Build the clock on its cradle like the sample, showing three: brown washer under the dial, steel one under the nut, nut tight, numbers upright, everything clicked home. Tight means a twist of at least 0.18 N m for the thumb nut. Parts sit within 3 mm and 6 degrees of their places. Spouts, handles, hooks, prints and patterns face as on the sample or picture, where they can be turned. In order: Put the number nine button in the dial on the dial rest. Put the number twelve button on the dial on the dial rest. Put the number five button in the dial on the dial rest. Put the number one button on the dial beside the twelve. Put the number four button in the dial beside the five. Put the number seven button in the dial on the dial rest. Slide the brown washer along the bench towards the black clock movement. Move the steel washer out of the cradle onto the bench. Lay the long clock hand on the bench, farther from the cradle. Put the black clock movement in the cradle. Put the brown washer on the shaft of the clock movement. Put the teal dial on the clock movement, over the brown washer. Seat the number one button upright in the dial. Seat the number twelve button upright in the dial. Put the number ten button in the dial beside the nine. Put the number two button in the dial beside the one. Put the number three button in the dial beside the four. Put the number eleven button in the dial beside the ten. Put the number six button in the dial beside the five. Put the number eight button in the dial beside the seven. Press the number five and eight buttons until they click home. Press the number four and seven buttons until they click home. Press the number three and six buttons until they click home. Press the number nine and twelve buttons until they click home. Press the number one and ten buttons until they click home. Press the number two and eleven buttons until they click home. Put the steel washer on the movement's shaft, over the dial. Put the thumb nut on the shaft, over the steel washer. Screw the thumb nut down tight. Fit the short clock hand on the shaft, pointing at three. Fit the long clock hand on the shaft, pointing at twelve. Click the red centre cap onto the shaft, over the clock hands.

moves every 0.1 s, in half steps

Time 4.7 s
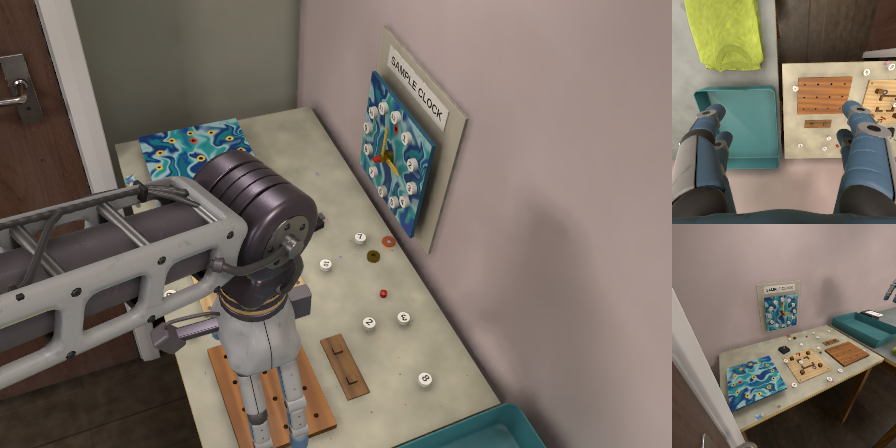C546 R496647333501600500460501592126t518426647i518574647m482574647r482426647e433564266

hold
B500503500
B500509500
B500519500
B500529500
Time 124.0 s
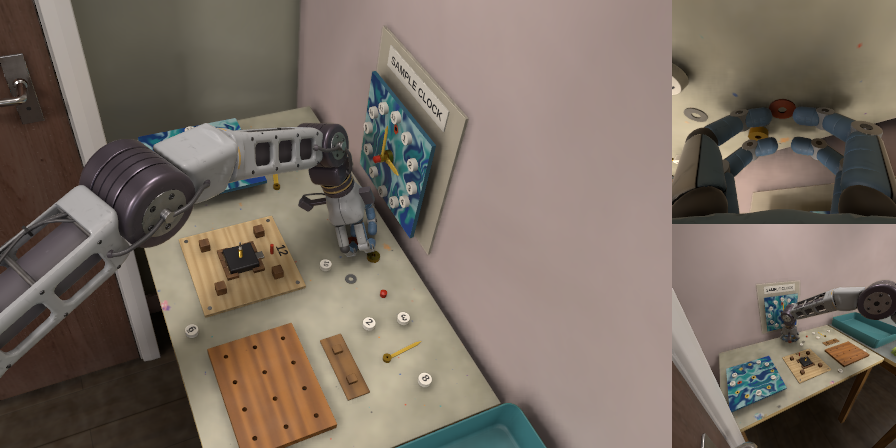C546 R537728456541591495512500599020t518481631i518517631m482514631r482486631e454638392

Ri500501500m500495500r500505500
Rt500499500m500495500r500505500
Rm500495500r500505500
Rm500495500r500505500
Rt500503500i500499500m500499500r500501500
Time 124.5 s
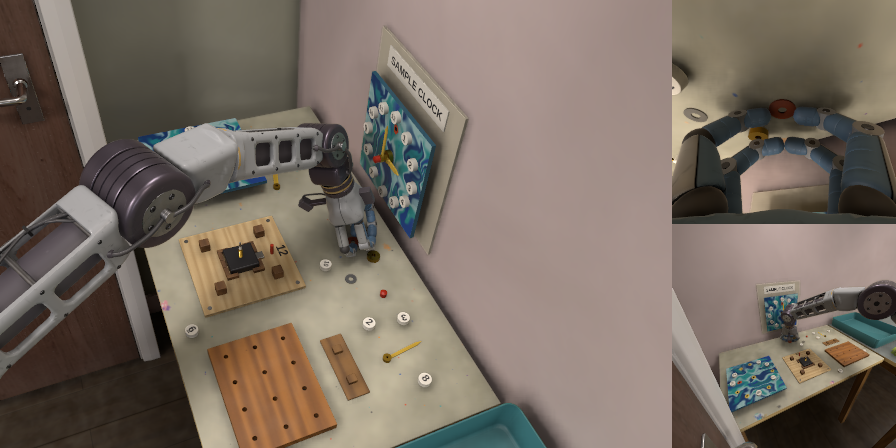C546 R537728456541591495512500599022t518480630i518518631m482507631r482493631e454638392

Rt500505499i500496498m500498498r500503498
Rt500505499i500495498m500497498
Rt500504499r500503498
hold
hold
R500490500500498500500
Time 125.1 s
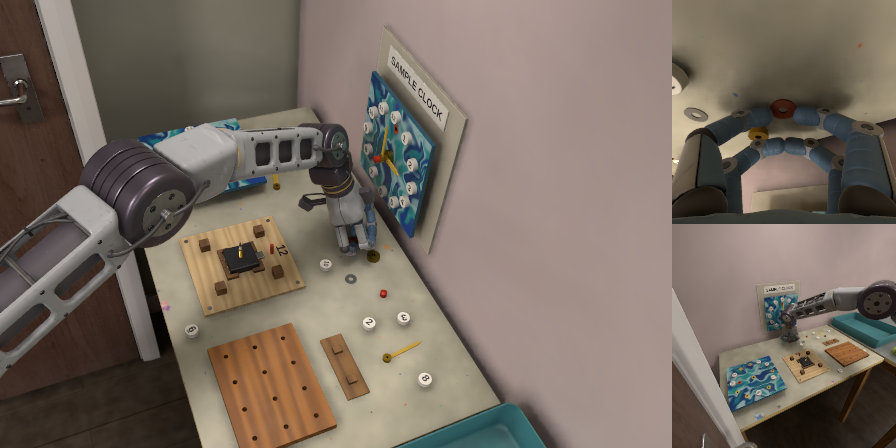C546 R537728456541591495512500599020t518482631i518518631m482507630r482494630e454638392

R494480498500496500500
R475466492500490500500
R450462486499486502500
R421458477499482502500
R400464470499478502500
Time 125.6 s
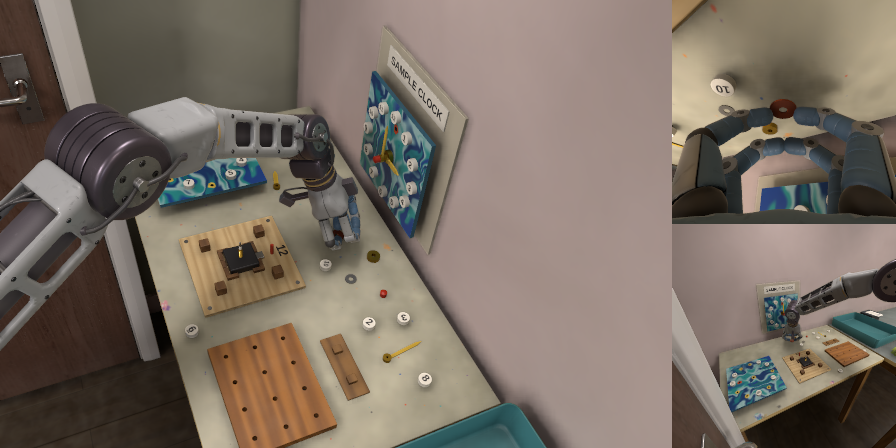C546 R526720453540592499501500600019t518482631i518518631m482507630r482494630e448623389

R387466466502474501500
R385466465502472501500
R385466465499472502500t500504498
R389468466497474501500i500494498m500497498r500504498
R402476470498478499500
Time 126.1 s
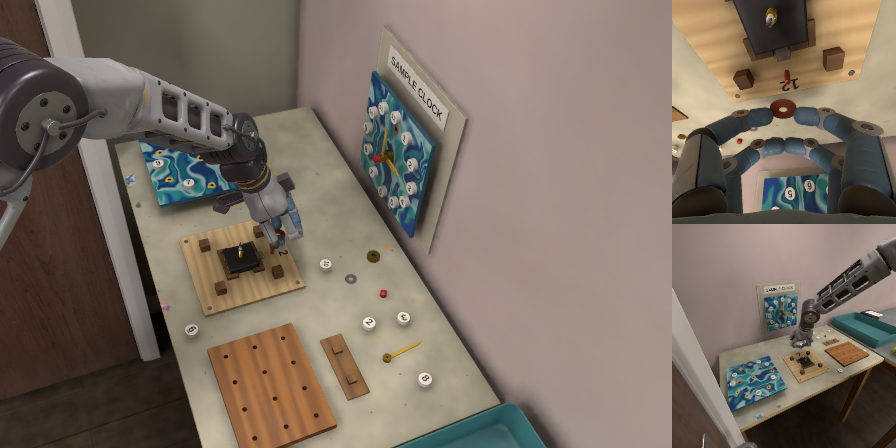C546 R497711445540591509477500597019t518482631i518518631m482506630r482494630e432597379

R419484476500482500500t500505498m500496498
R446498485499488502500i500493497r500504498
R470508490499494502500
R489512496
R498504499500498500500t500505497
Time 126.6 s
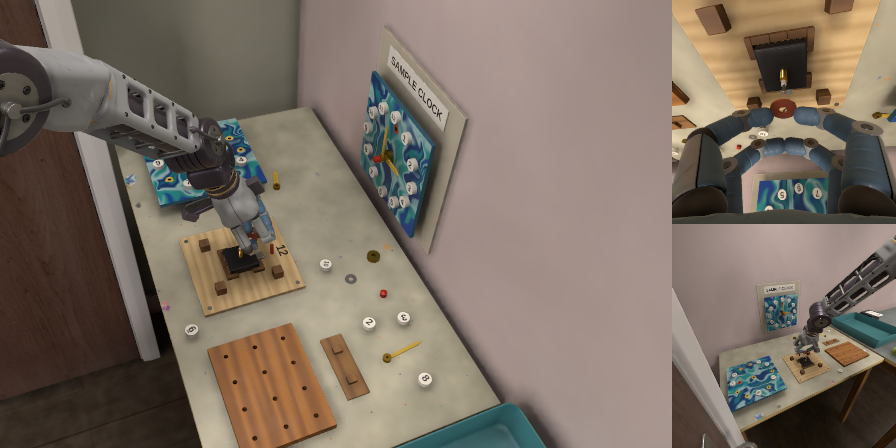C546 R487711442539591512470500595019t518482631i518518631m482506630r482494630e426590376

hold
R500500500500500500500
hold
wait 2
R498500499
R494500498
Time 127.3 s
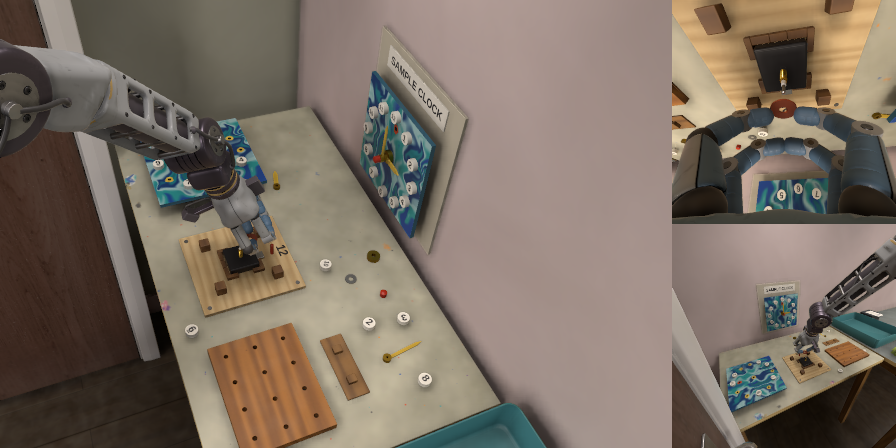C546 R487711442539591512470500595019t518482631i518518631m482506630r482494630e426590376

R490500497
R490500497
R490500497
R490500497
R489500496
